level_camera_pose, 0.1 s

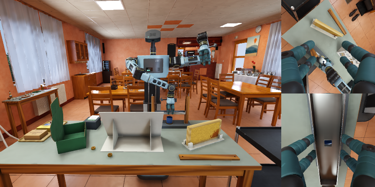R 255 455 1147, -1 100 -1, 3 1 100, 44, tips 19 -30 131, 19 30 131, -19 30 130, -19 -30 131. L 498 25 1077, -2 90 -44, -65 -34 -68, 51, tips 18 34 131, 19 -34 131, -19 -33 131, -19 34 131. Base. Camera 590, 0 24 97, 100 2 0
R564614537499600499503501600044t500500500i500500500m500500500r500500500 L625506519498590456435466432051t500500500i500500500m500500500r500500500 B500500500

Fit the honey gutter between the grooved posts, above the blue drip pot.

R564616537499600499503501600029t500517496i500471490m500471490r500529490
